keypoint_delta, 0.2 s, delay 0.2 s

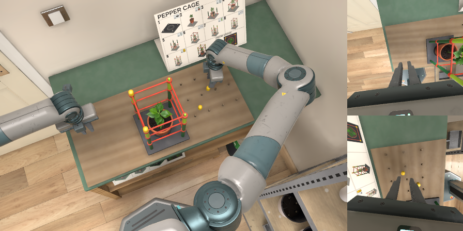R 163 1304 576, 0 100 -1, 12 -1 -99, 32. L -314 1141 312, 0 100 0, 92 0 38, 18. Base. Camera 1428, 0 95 30, 100 0 0

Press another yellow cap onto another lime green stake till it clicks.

R501559508497499502498501503 L500500500 B500500500
